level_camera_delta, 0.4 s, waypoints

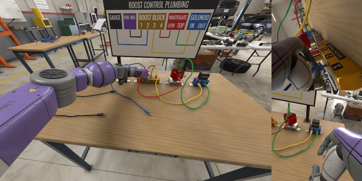R 433 186 185, -39 91 12, 28 0 96, 14, tips 17 27 106, 17 68 108, 6 44 74, -10 40 66. L 74 312 574, 41 33 85, -90 -1 44, 1, tips 19 -35 106, 18 -57 108, 7 -45 63, -11 -43 56. Base. Camera 1227, 0 63 78, 100 0 0

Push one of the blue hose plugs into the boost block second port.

R500500500500500500499t500500500i500500500m500500500r500500500 L501506501496501503499t502478485i505522483m500500500r500500500 B500500500
